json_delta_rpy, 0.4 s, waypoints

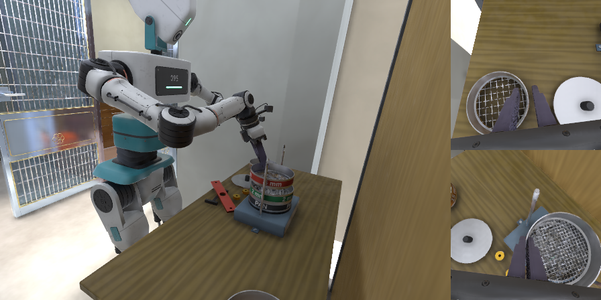R 507 77 923, 36 24 -90, 54 -84 -1, 4. L 436 368 842, 50 3 -87, 6 -100 0, 26. Base. Camera 657 -741 1224, -34 89 -30, 92 38 7

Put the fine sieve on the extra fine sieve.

{"right": {"position": {"x": 6.8, "y": -1.6, "z": -0.1}, "rotation": {"roll": 0.0, "pitch": -0.4, "yaw": -0.1}, "grip": 0.00}, "left": {"position": {"x": 0.0, "y": -0.5, "z": 0.0}, "rotation": {"roll": 0.2, "pitch": 0.1, "yaw": 0.1}}, "base": {"forward": -0.3, "left": 0.0, "turn_left": 0.0}}
